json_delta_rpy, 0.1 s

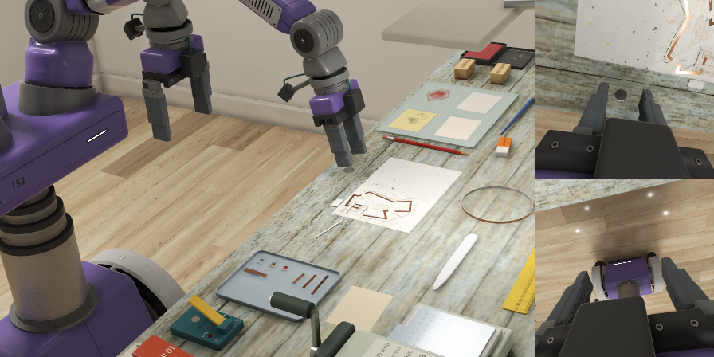R 516 -61 198, 0 0 -100, 0 -100 0, 94. L 660 207 38, 25 0 -97, 0 -100 0, 43. Camera 1311 -965 731, -51 71 -48, 84 54 -9

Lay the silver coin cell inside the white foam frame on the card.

{"right": {"position": {"x": 0.0, "y": -0.1, "z": 0.0}}, "left": {"position": {"x": 1.9, "y": 0.3, "z": -7.2}}}
